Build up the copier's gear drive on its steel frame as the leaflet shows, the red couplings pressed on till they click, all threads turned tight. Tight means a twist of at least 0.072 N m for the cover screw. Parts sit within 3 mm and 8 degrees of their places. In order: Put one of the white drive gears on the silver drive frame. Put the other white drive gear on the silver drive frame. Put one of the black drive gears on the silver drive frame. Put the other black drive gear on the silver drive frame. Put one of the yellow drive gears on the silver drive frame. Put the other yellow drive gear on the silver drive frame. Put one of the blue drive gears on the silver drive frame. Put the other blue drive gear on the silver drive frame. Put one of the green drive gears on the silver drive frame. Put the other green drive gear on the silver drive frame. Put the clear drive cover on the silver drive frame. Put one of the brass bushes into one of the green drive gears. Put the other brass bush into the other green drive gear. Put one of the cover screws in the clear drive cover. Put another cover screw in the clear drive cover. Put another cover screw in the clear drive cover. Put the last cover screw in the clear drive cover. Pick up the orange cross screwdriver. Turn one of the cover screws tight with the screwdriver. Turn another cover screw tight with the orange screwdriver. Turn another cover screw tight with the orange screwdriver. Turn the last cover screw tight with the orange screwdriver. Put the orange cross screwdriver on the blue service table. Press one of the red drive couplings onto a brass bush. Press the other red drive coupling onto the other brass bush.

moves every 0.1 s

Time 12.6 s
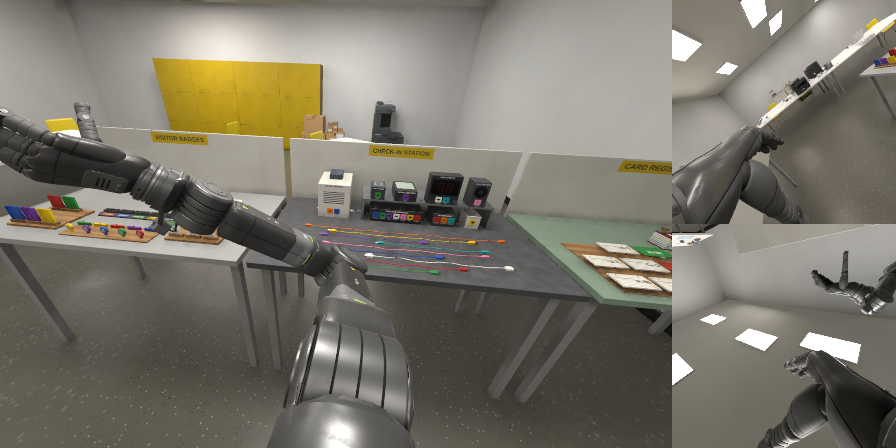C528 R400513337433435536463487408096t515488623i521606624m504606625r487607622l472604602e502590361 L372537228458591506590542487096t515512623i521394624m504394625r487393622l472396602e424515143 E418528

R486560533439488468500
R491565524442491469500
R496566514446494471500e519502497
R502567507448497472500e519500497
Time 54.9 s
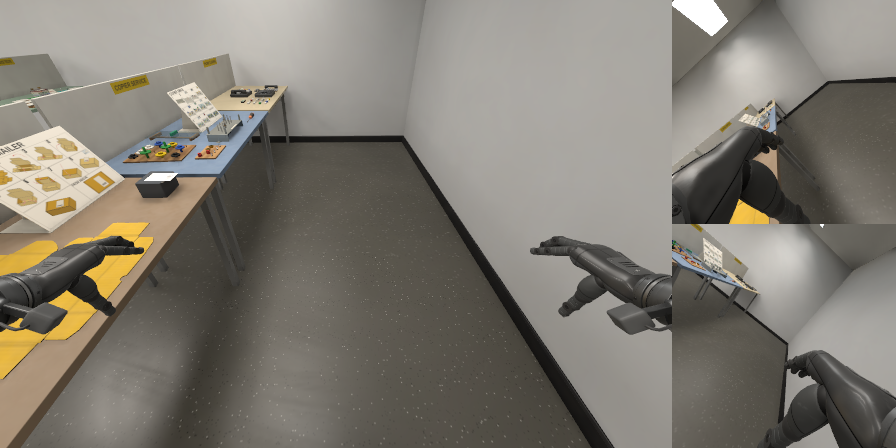C538 R598595328498590543496457590096t515488623i521606624m504606625r487607622l472604602e625588217 L393596330503590543494543410096t515512623i521394624m504394625r487393622l472396602e364588219 E500536

hold
hold
B503500500
B508500500
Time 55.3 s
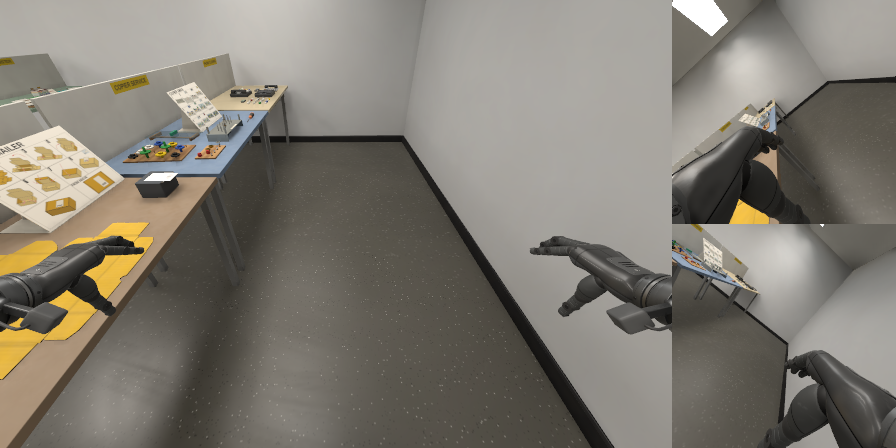C538 R598595329498590543496457590096t515488623i521606624m504606625r487607622l472604602e625588217 L393596330503590543494543410096t515512623i521394624m504394625r487393622l472396602e364588219 E500536

B512500500
B516500500
B521500500
B525500501
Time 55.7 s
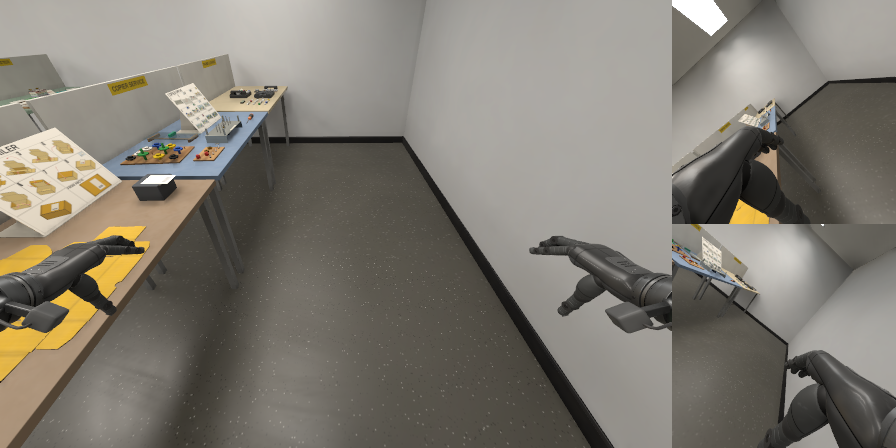C538 R598595329498590543496457590096t515488623i521606624m504606625r487607622l472604602e625588218 L393596330503590543494543410096t515512623i521394624m504394625r487393622l472396602e364588219 E500536

B529500501
B533500500
B537500500
B540499500
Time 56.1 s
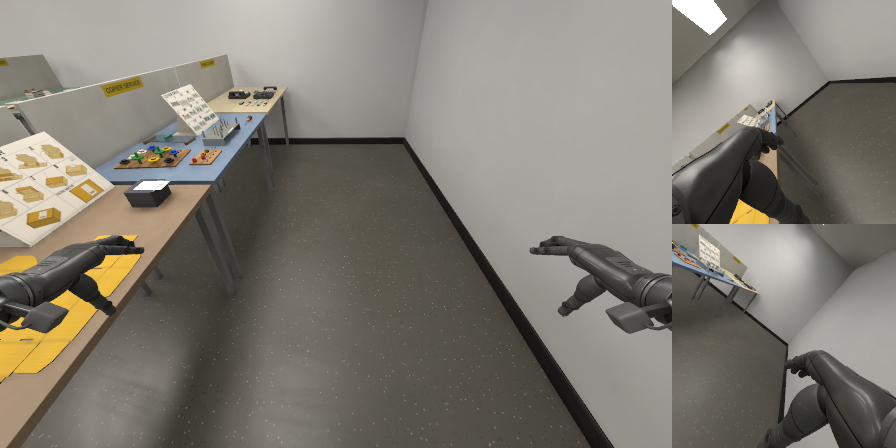C538 R598595329498591542496457590096t515488623i521606624m504606625r487607622l472604602e625588217 L393596330503590543494543410096t515512623i521394624m504394625r487393622l472396602e364588219 E500536

B544499501
B547500501
B551500501
B555500500
